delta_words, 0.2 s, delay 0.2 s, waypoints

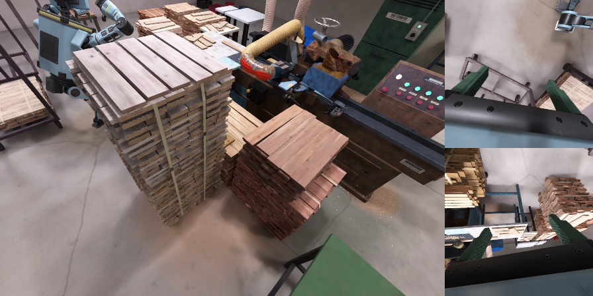R -885 649 1975, 31 79 53, -86 1 50, 110. L -1357 749 2211, 0 100 0, -50 0 -87, 110. Base. Camera 996, 5 77 64, 100 -7 0

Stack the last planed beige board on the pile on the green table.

R right 1 near 1 tipaway 0 L away 1 ccw 1 B545534500
